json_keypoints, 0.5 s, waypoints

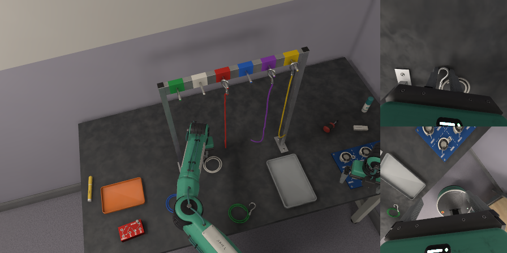R 573 74 225, 0 0 -100, 0 -100 0, 110. L 607 706 12, -1 0 -100, 48 -88 -1, 28. Camera -51 358 1365, 48 28 -83, 37 -92 -10
{"right": {"points": [573.2, 73.7, 344.7, 573.0, 138.5, 224.6, 572.9, 8.5, 224.8]}, "left": {"points": [608.8, 705.9, 132.2, 619.0, 685.0, 12.1, 595.9, 726.8, 12.3]}}

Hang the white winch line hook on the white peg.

{"right": {"points": [573.3, 73.6, 344.6, 573.2, 138.6, 224.6, 573.1, 8.6, 224.6]}, "left": {"points": [596.6, 685.0, 180.9, 599.8, 676.8, 60.8, 590.2, 694.3, 61.0]}}
